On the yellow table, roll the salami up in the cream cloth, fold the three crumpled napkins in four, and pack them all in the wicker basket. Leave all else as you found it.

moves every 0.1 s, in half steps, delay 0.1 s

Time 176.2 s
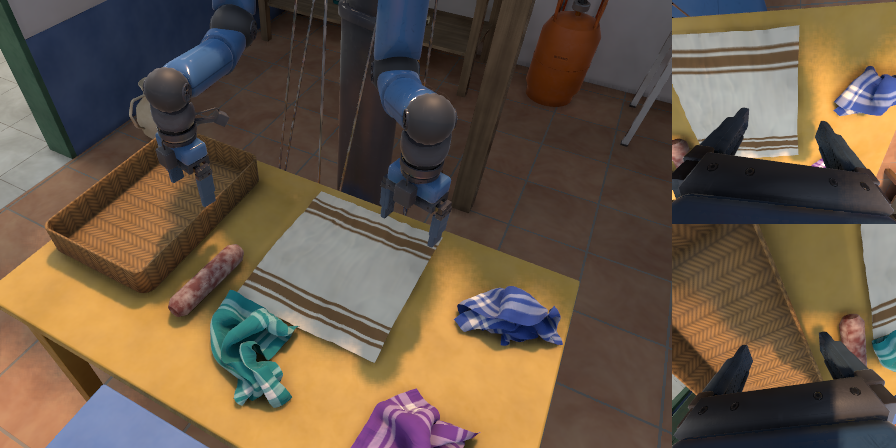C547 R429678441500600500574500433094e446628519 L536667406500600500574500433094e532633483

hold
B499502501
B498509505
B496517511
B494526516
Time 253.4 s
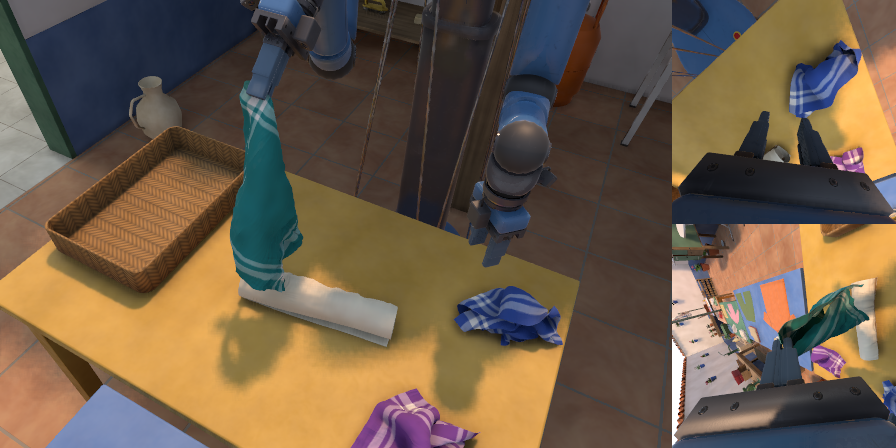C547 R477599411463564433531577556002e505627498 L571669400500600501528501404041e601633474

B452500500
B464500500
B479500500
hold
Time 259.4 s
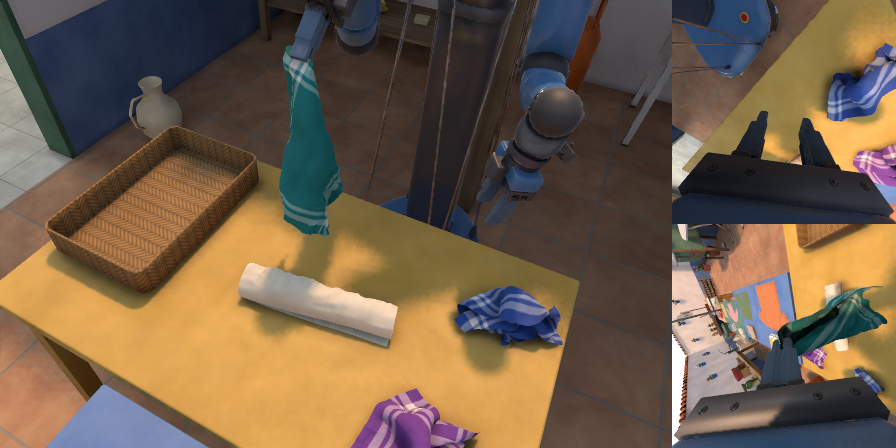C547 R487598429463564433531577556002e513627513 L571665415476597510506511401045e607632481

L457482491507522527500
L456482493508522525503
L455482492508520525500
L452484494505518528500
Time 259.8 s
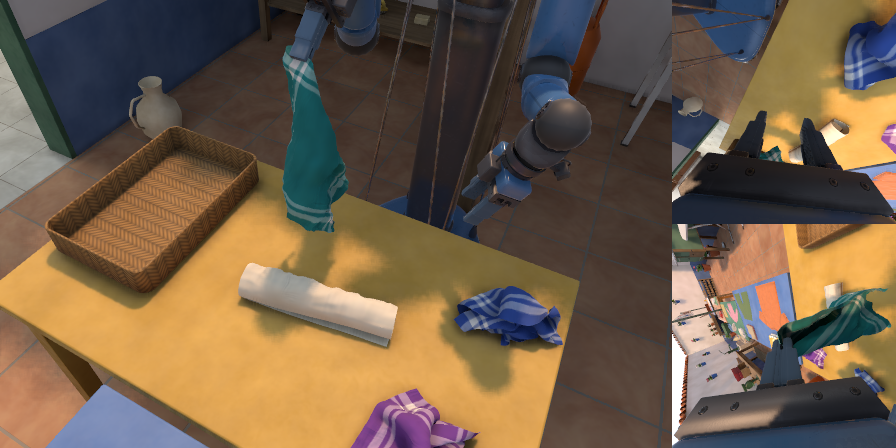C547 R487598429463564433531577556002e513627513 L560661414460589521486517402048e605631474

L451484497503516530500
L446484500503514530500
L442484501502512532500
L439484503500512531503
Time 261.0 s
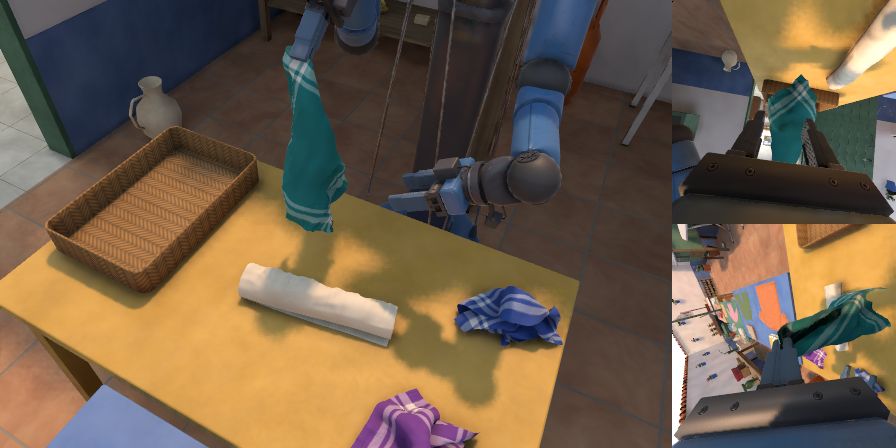C547 R487598429463564433531577556002e513627513 L530652414424550541452500412052e601628465

hold
hold
hold
R500500500494510490500
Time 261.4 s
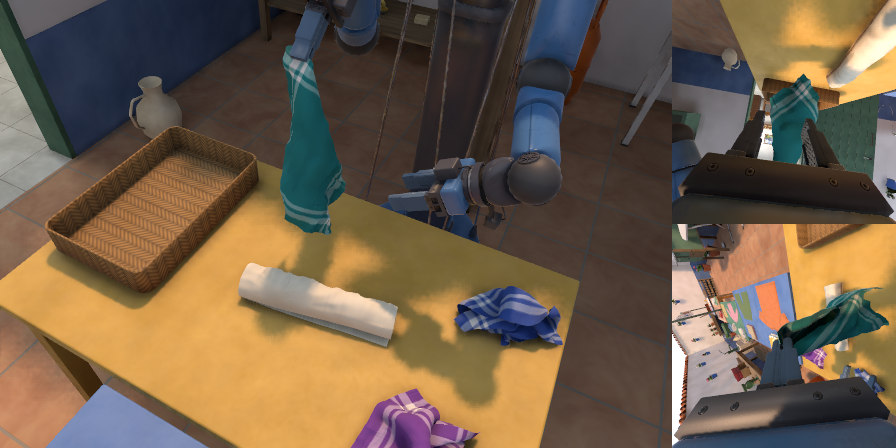C547 R487598429463564433531577556002e513627513 L530652414424550541453500412052e601628465

R499500502491520481500 L499500502
R499500502489522479500
R500500500490522477500
R500502500490522477500
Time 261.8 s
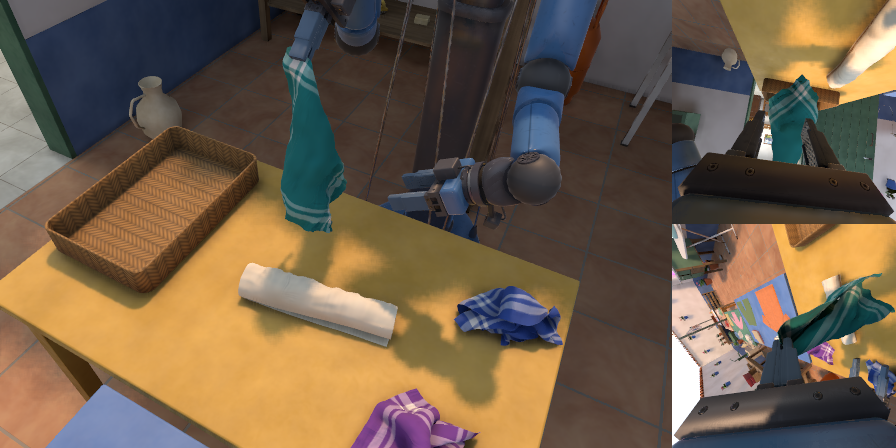C547 R487599429463564433548575545002e513627513 L530652414424550541453500412052e601628465

R498502499489522479500
R498502501489524479500
R499500502490524477500
R500500500490522477500
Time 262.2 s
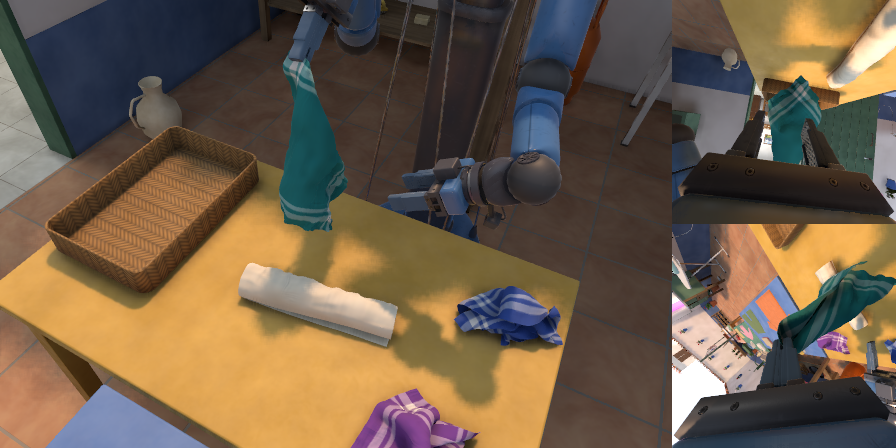C547 R486599429462566435568568529002e513626512 L530652414424550541453500412052e601628465

R500502500489522479500
R499502502489522479500
R498500501489522479500
R498500499487524478500
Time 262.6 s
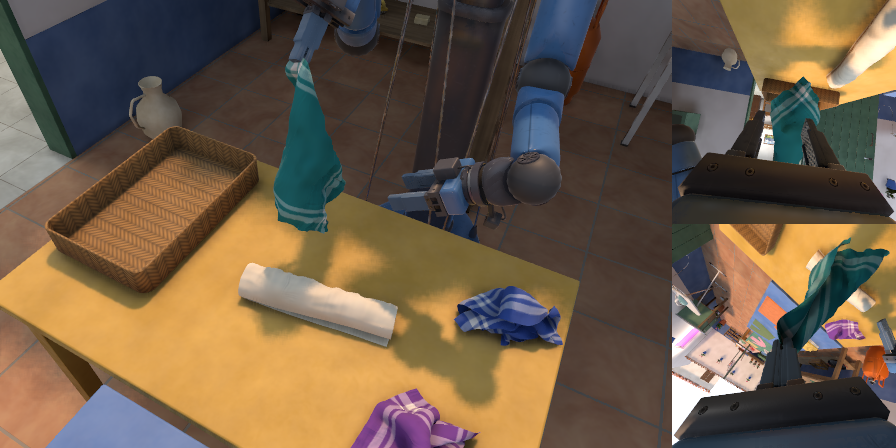C547 R486599429462567436582557511002e513626512 L530652414424550541453500412052e601628465

R500502500488524476500
R499502502490522477500
R498500501489522479500
R498500499489522479500
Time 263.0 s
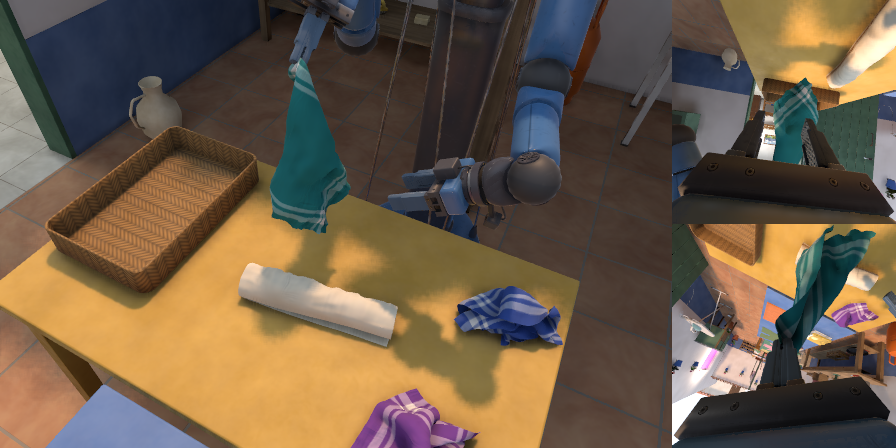C547 R486600429463568437591541491002e513626511 L530652414424550541453500412052e601628465

R500502500489522479500
R500502500490522477500
R499502502490522477500
R498500501489524479500
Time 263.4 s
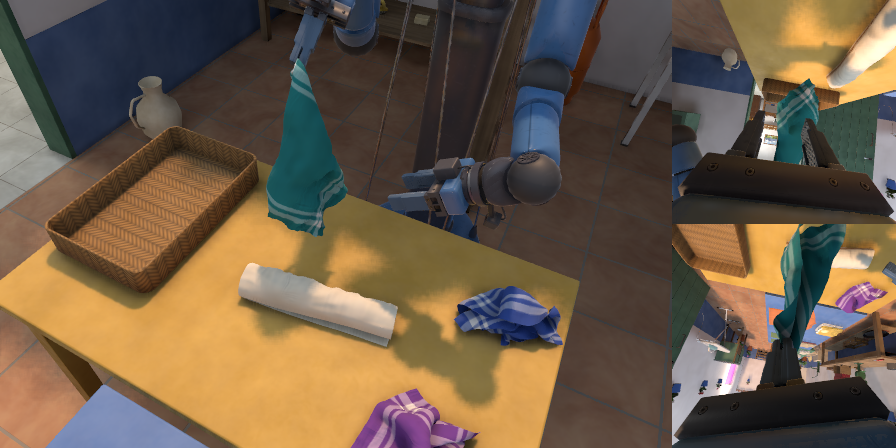C547 R486600429464569437593524472002e513626511 L530652414424550541453500412052e601628465

R500500500489524479500
R500500500490522477500
R500502500490522477500
R500502500489522479500
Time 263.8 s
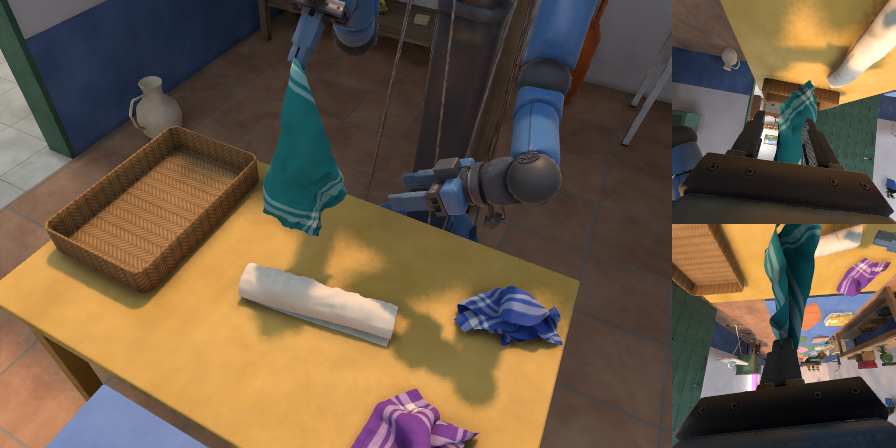C547 R485601429465570438589505455002e512625510 L530652414424550541453500412052e601628465

R499500502489522479500
R499500502487522478500
R500500500489522479500
R500500500495514488500
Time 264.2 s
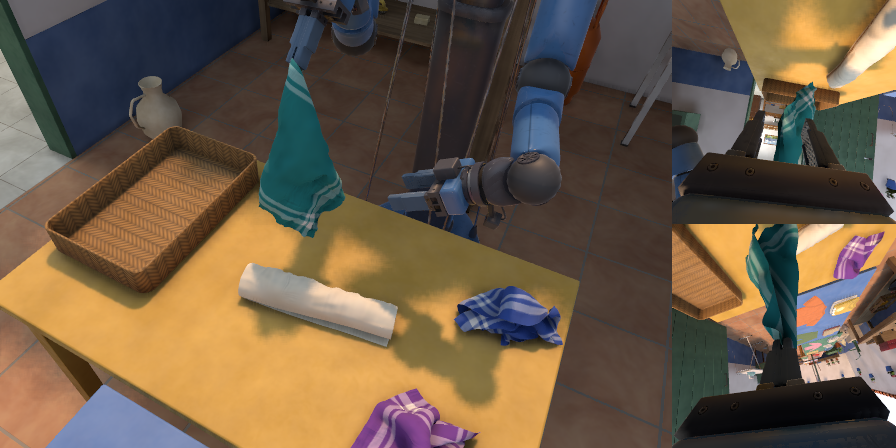C547 R485601429466570438579486440002e512625510 L530652414424550541453500412052e601628465

R500500500499504496500
hold
hold
hold
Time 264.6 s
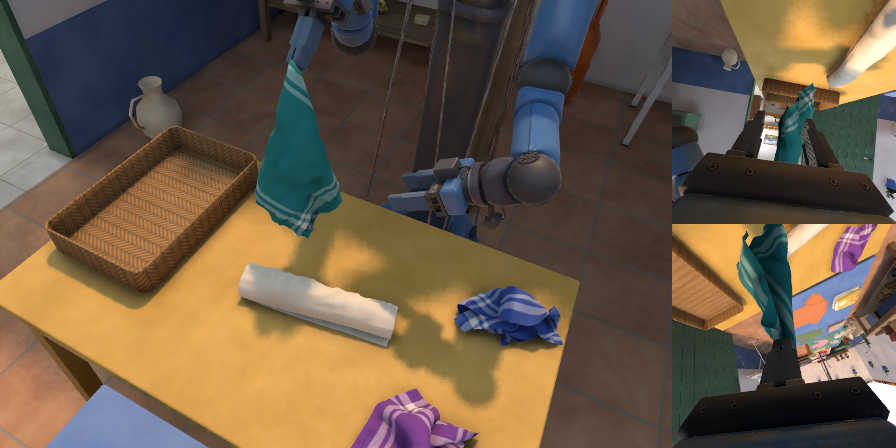C547 R485601429466571438576482438002e512625510 L530652414424550541453500412052e601628465

hold
R501498502
hold
hold
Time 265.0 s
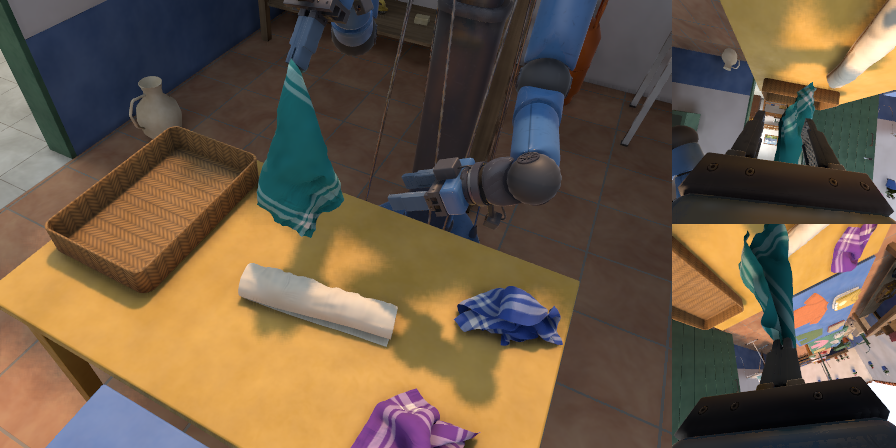C547 R485601429466571438576482438002e512625510 L530652414424550541453500412052e601628465

hold
hold
hold
hold
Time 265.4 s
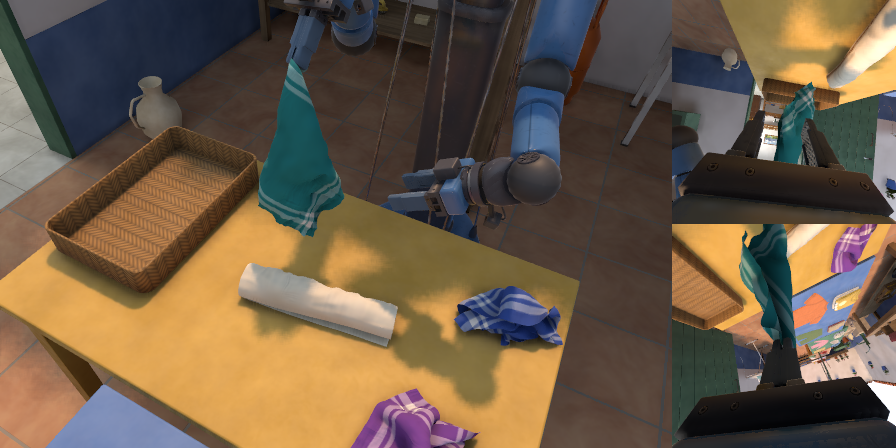C547 R485601429466571438576482438002e512625510 L530652414424550541453500412052e601628465

hold
hold
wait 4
L495502511499490502500
L488504522499478504500
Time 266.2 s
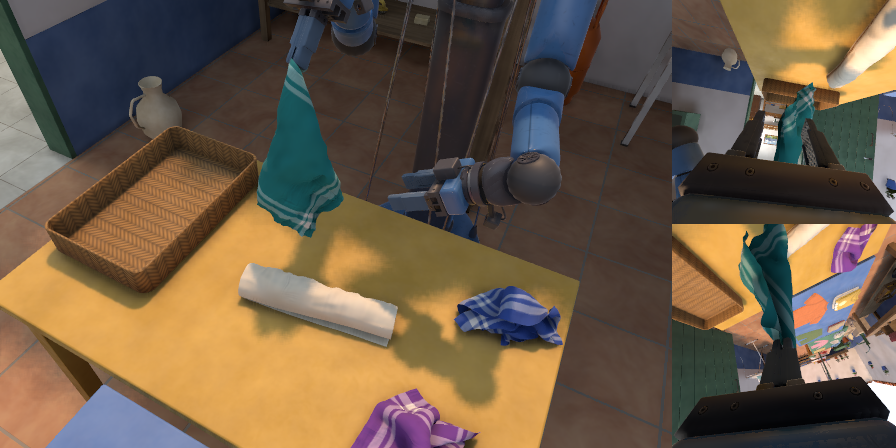C547 R485601429466571438576482438002e512625510 L529652414423550540454500411052e602628467

L486504531501472504500
L484504537501472502497
L483506541501472504500
L482508545501472504500
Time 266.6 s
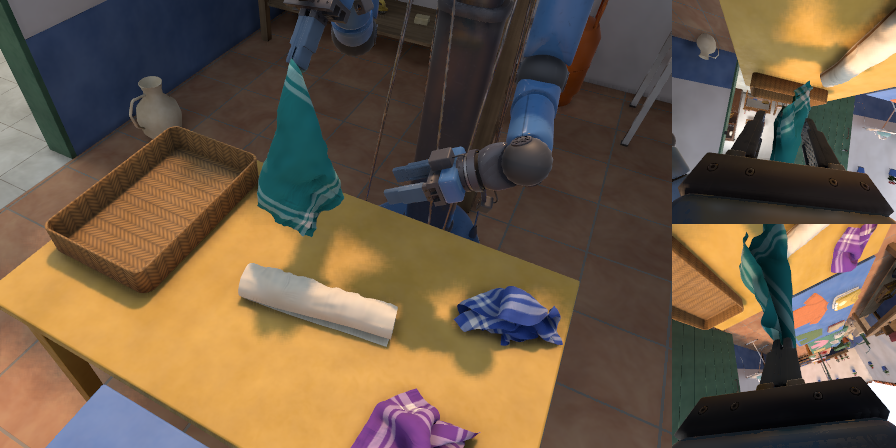C547 R485601429466571438576482438002e512625510 L526654421416548524473499404052e607632483

L481508547501472504500
L481508547499472504500
L483508547499472504500
L484506545501472504500
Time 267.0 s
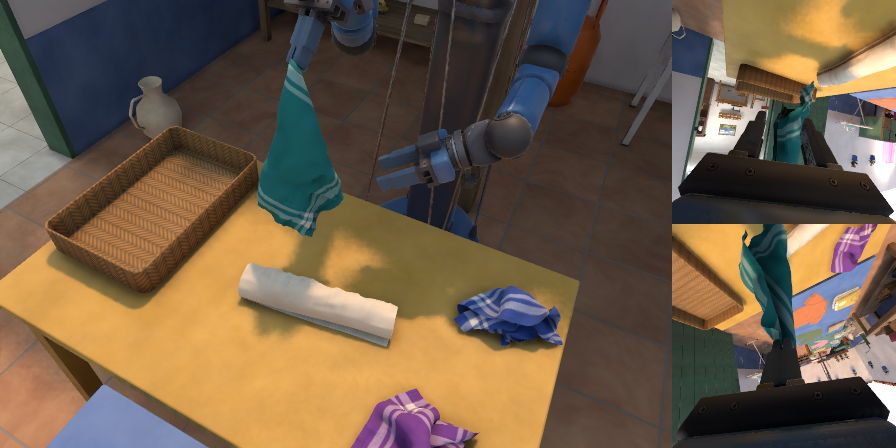C547 R485601429466571438576482438002e512625510 L522656432411546505494499400049e615633500

L485506542501472504500
L489506534501474504500
L491506527501474502497
L493504519499474502497
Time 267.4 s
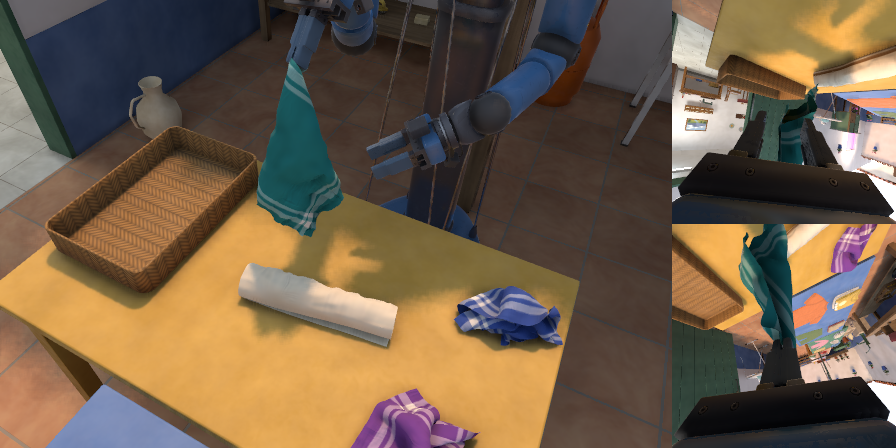C547 R485601429466571438576482438002e512625510 L519657440411543486515500401049e625631509

L497500512499484504500
hold
L500500500500500500497
hold
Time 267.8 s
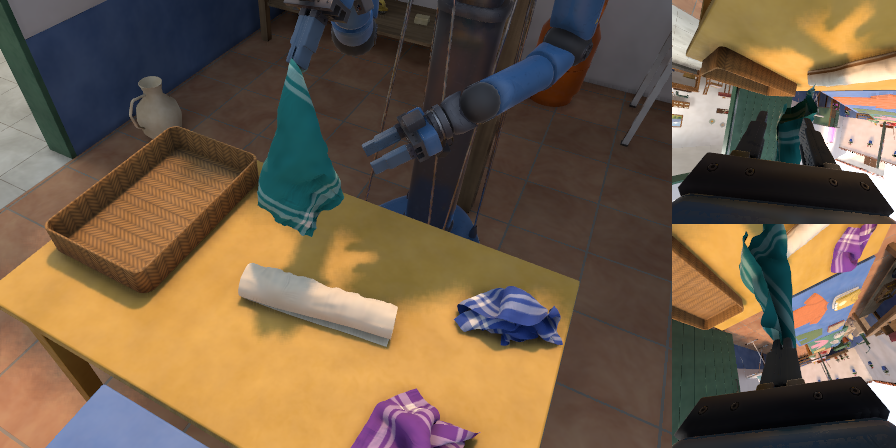C547 R485601429466571438576482438002e512625510 L518657442412542477525500403046e628630510

hold
hold
hold
L487502494499498504500
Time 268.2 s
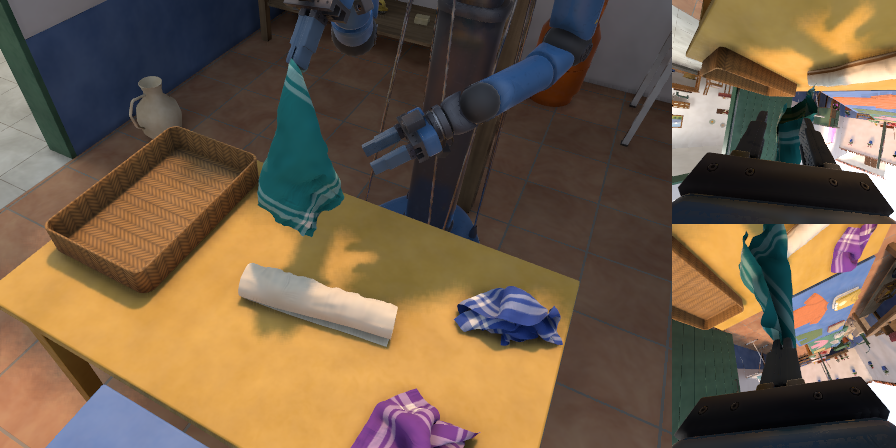C547 R485601429466571438576482438002e512625510 L518657442412542478525500403046e628630510

L472506490497496510497
L462510488497496512500
L457512484497496512500
L451512481497496512500
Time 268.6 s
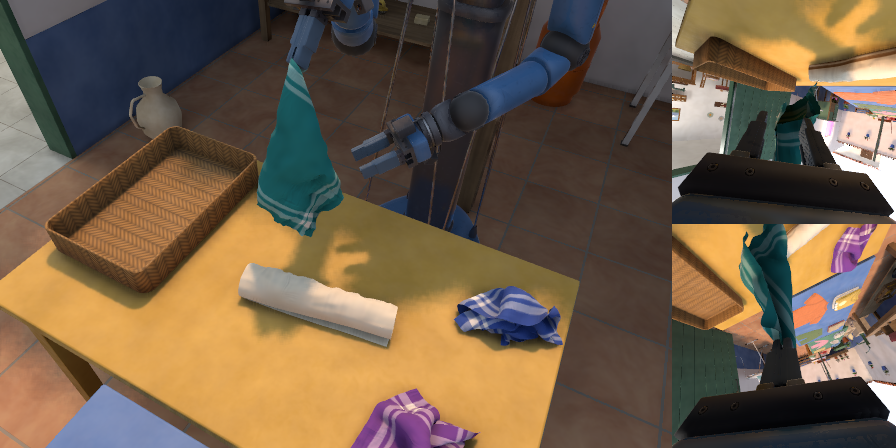C547 R485601429466571438576482438002e512625510 L510660439410534474528500404043e625632505

L451512483497496512500
L453512483497496512500
L456512486495496511497
L464508488495496511500
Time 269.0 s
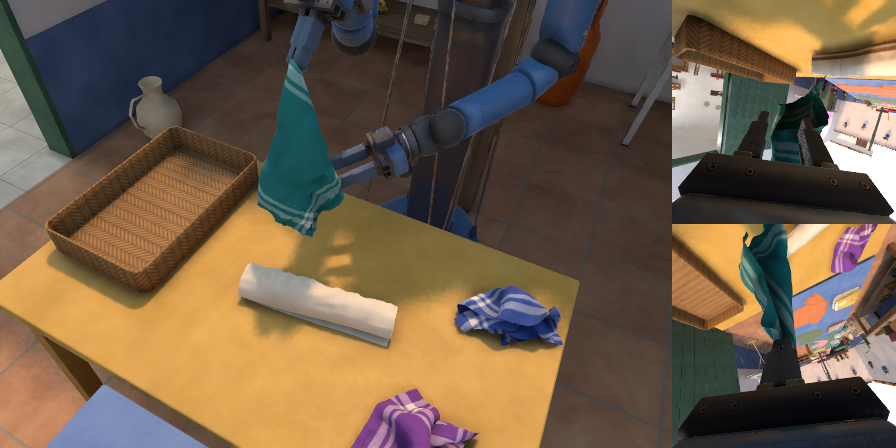C547 R485601429466571438576482438002e512625510 L499662436408525470531500405040e617633499

L473506491497496510500
L485504494498496506500
hold
hold
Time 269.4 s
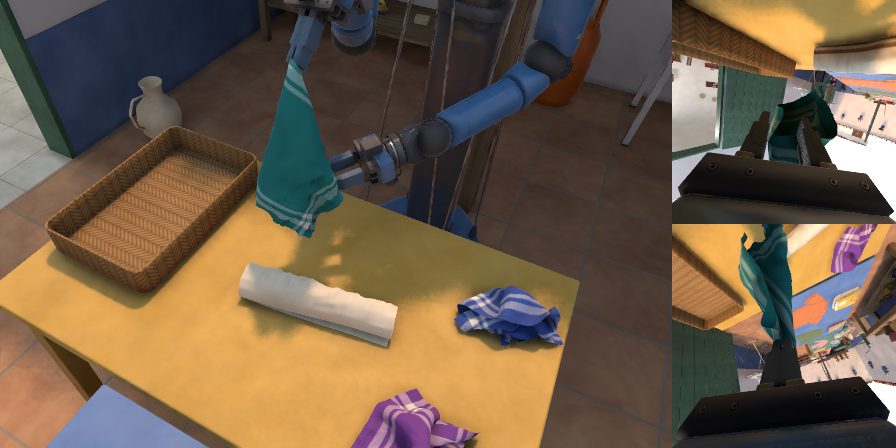C547 R485601429466571438576482438002e512625510 L496663434408520468533500406040e614633496

L502498501
hold
hold
hold
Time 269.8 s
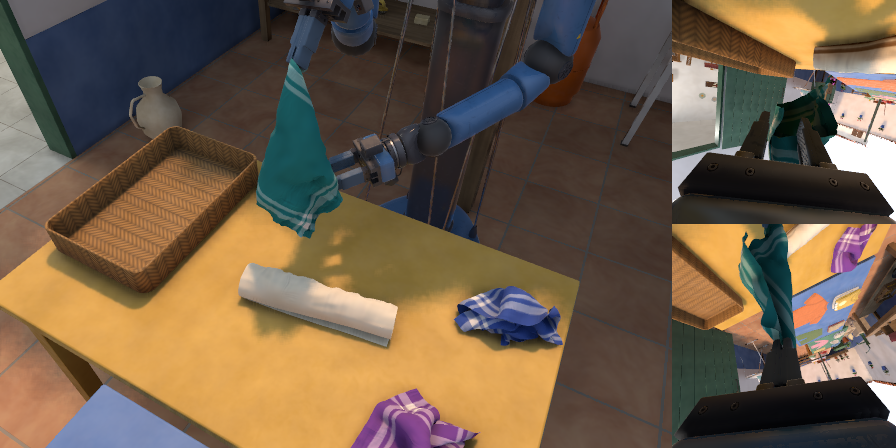C547 R485601429466571438576482438002e512625510 L496663434408520468533500406040e615633497

hold
hold
hold
L490502497500500500497
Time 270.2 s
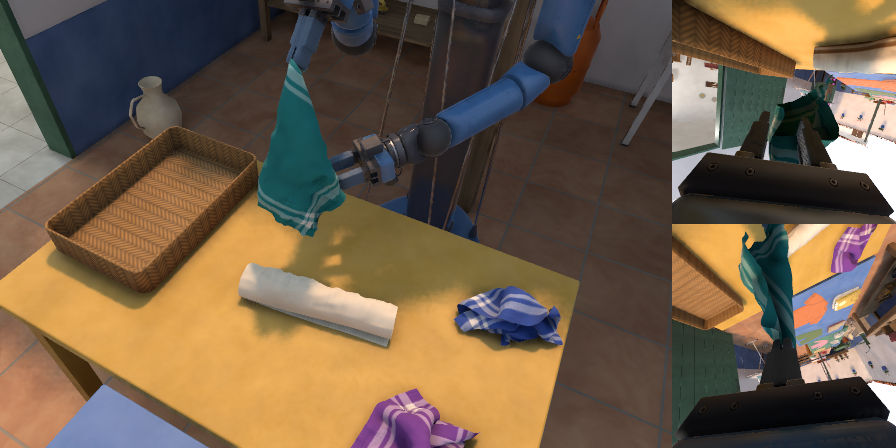C547 R485601429466571438576482438002e512625510 L496663434408520468533500406040e615633497

L479504494500500500496
L471504492
L469506492
L467506491
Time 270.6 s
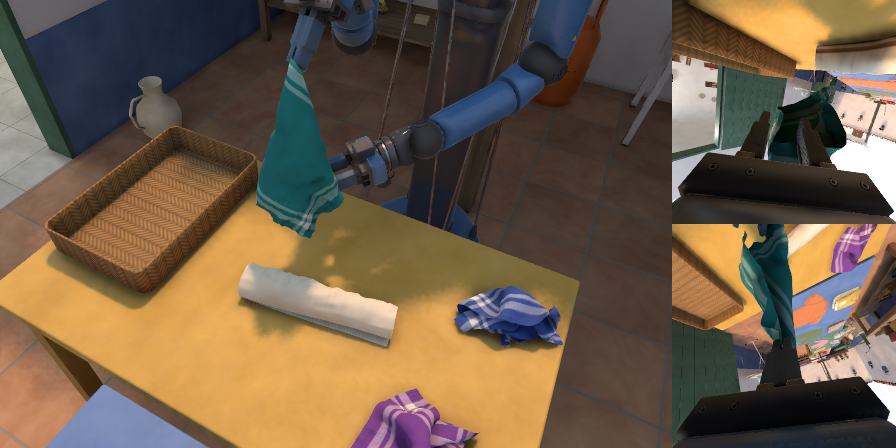C547 R485601429466571438576482438002e512625510 L490664432408520468533500406036e610633493

L467506491500500500496
L473504493
L481504495
L488502497
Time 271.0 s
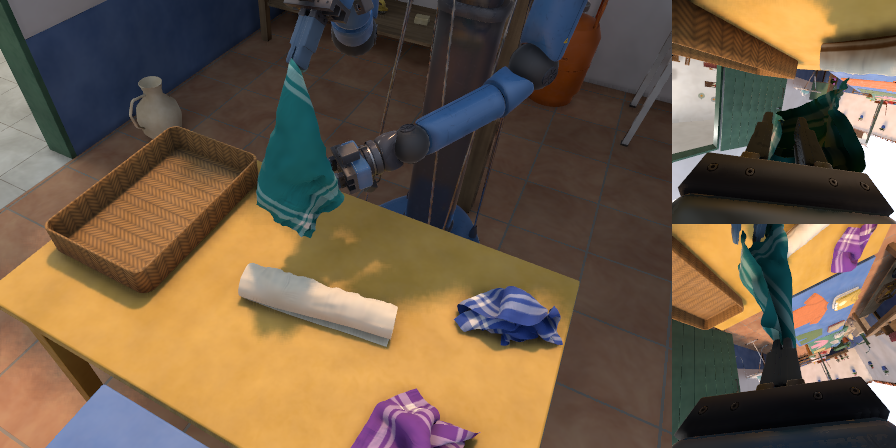C547 R485601429466571438576482438002e512625510 L484665431408520468533500406032e604633490

L496500499
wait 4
L500500500500500500468
hold
hold
hold
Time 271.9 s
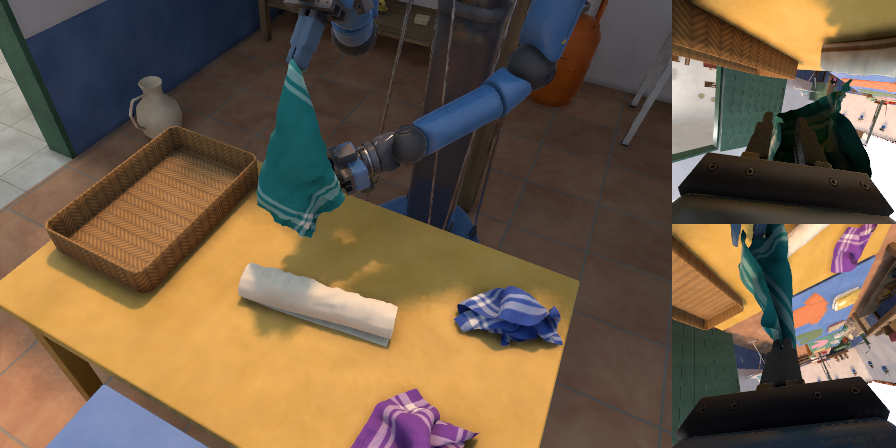C547 R485601429466571438576482438002e512625510 L483666431408520468533500406032e604633490

hold
hold
hold
hold
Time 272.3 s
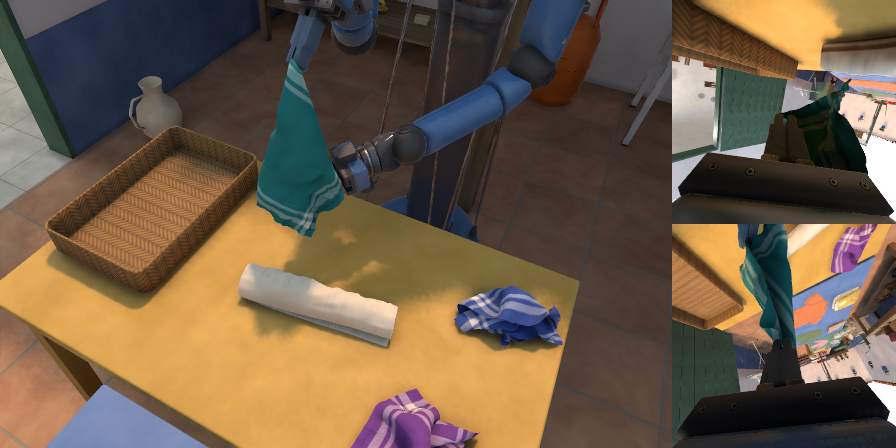C547 R485601429466571438576482438002e512625510 L483666431408520468533500406005e604633490

hold
hold
hold
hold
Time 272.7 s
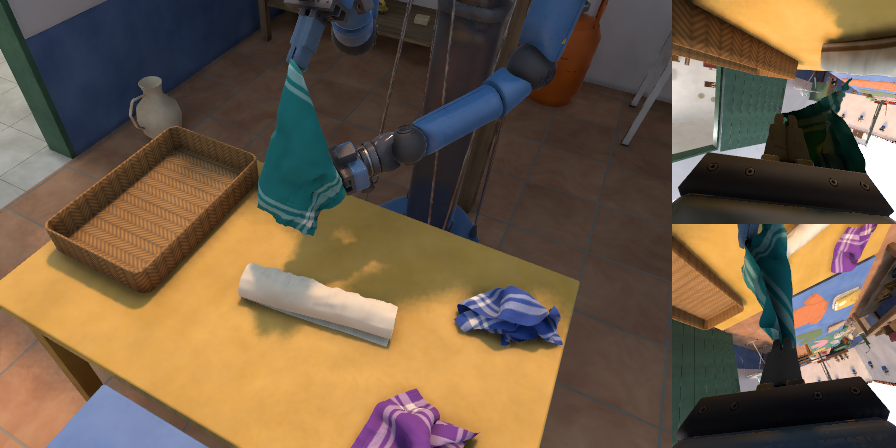C547 R485601429466571438576482438002e512625510 L483666431408520468533500406005e604633490

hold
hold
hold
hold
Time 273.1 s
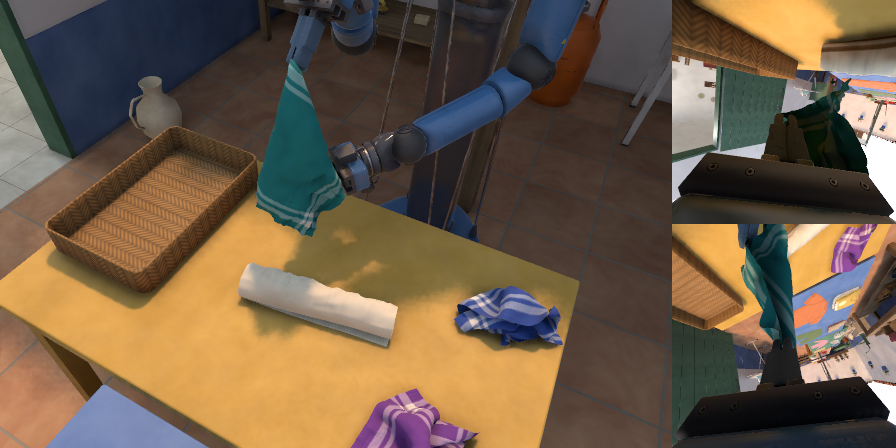C547 R485601429466571438576482438002e512625510 L483666431408520468533500406005e604633490

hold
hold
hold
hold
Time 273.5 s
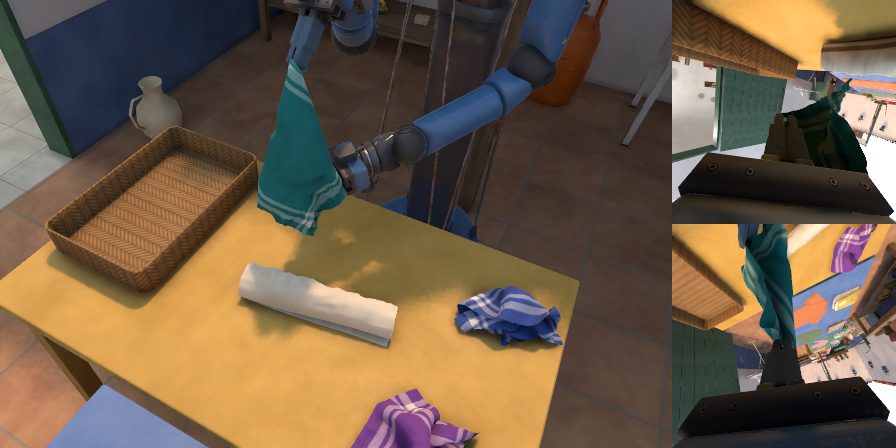C547 R485601429466571438576482438002e512625510 L483666431408520468533500406005e604633490

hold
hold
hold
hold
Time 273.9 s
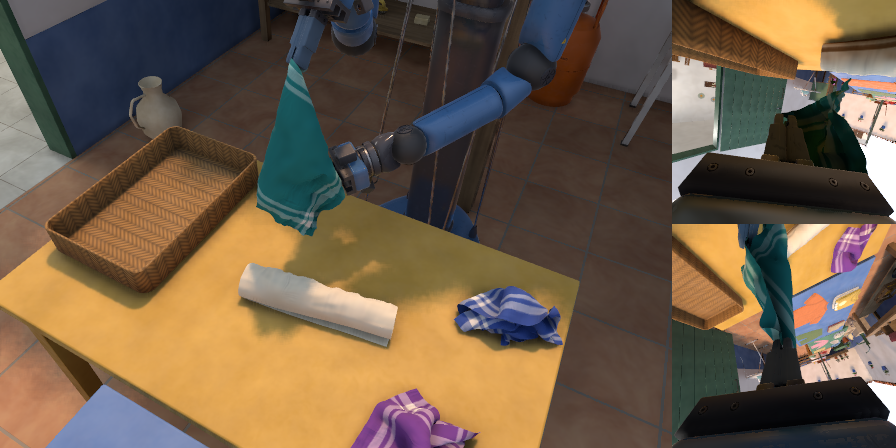C547 R485601429466571438576482438002e512625510 L483666431408520468533500406005e604633490

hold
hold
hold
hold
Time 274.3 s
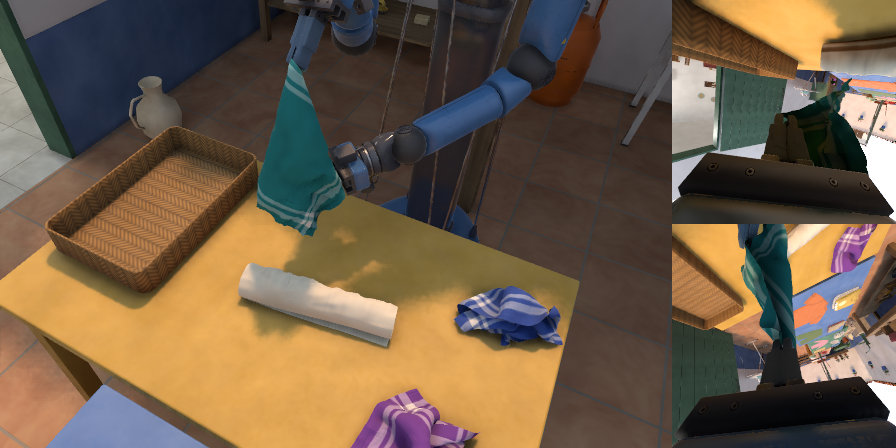C547 R485601429466571438576482438002e512625510 L483666431408520468533500406005e604633490

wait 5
R496502507496506491500 L511496499496504493500
R490502514492512481500 L522492495491506485500
R487504517492512477500 L531488492488504482500
R484504521492512477500 L536484491488504482500
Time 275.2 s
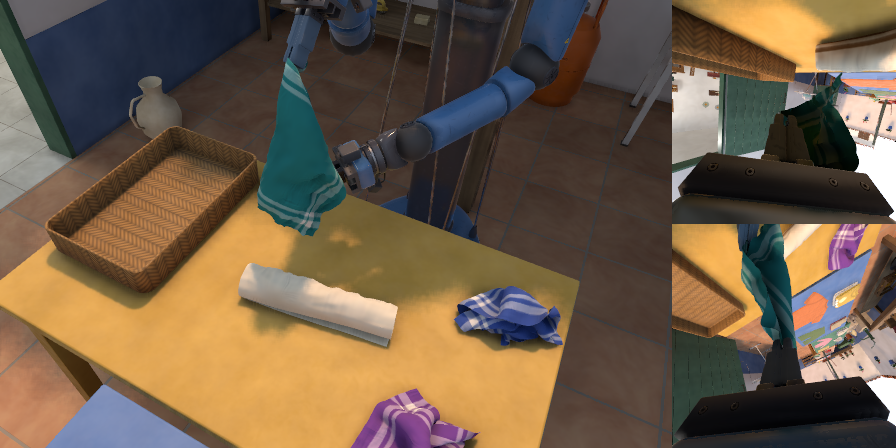C547 R484602432470572437569471434002e510626512 L488664430409526469530492405005e606633491

R482504522491512479500 L540484490488504482500
R482504522493514480500 L540484490488504484500
R484506521494514478500 L537484491490504485500
R485508519494512478500 L536482491490504483500
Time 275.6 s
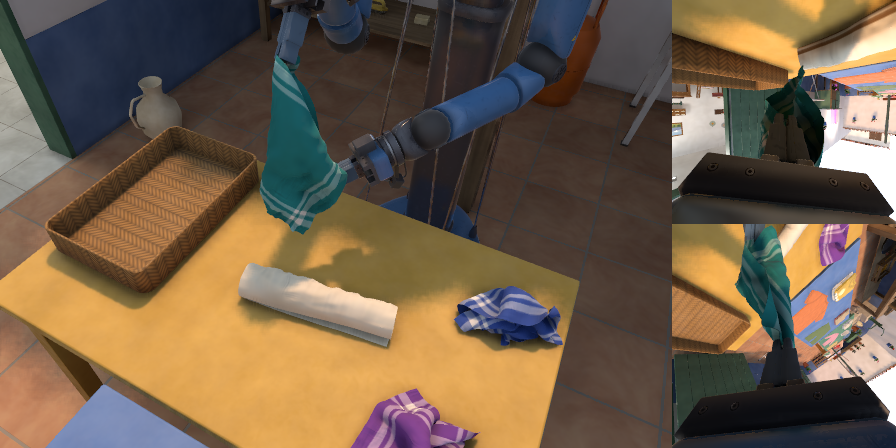C547 R480603437476573436556456430002e507627516 L496660428412535469525480405005e611633494

R487508519492512477500 L533482492488504482500
R487510517492512477500 L531480494488504482500
R489512518493512480500 L531478494488504482500
R490512516493514480500 L530478496490506483500
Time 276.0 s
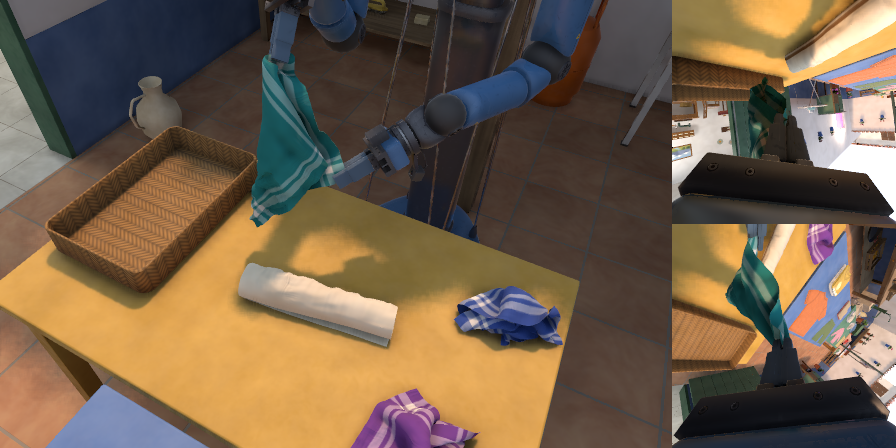C547 R477605440483572433541444428002e506629521 L504656426416545469518469407005e614633496

R492514516492514477500 L528476495490506483500
R492514516492512477500 L526476495488504484500
R492514516494512478500 L526476496488504484500
R492514514494512478500 L526476496488504482500
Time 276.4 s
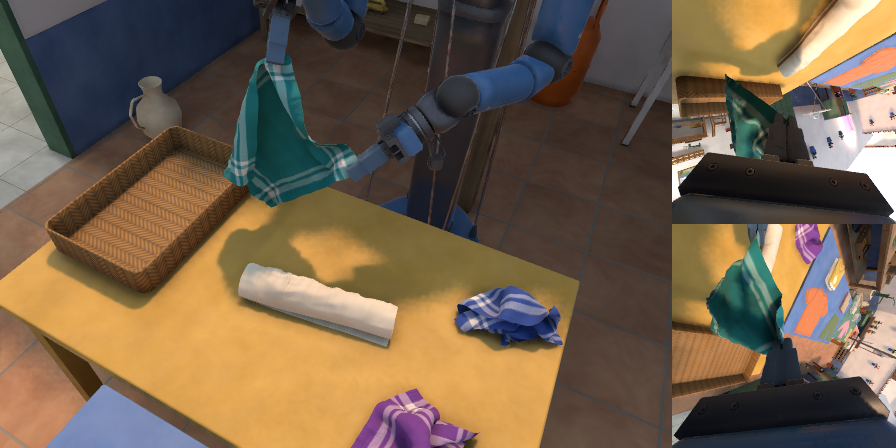C547 R475608444488571431523434428002e506630527 L510651425421552468510459409005e614633497

R492516514491512479500 L526474496490504483500
R494516513491514479500 L526474496490506483500
R494516513494514478500 L524474496488506482500
R494518513494512478500 L524472496488504482500
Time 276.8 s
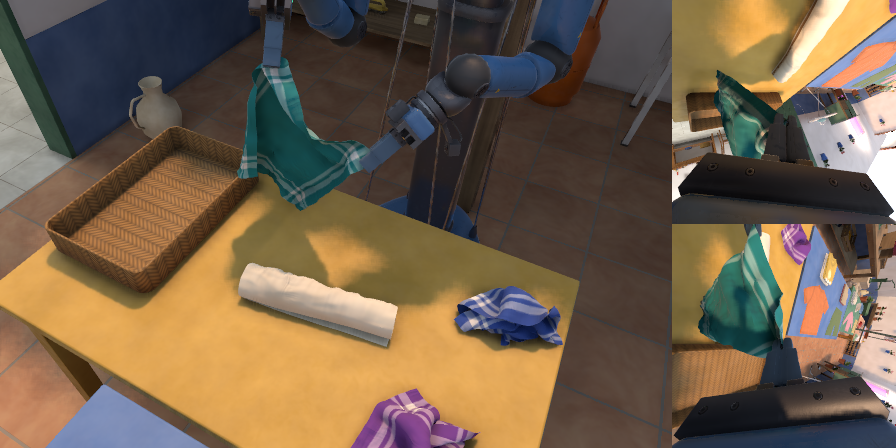C547 R473612447493568427504428431002e508632533 L516645424427560466500451413005e614633497

R496520514491512479500 L521472497490504483500
R496520514491512479500 L521472499490504483500
R499520512494512478500 L521470499488504482500
R501522511494512478500 L521468499488506482500
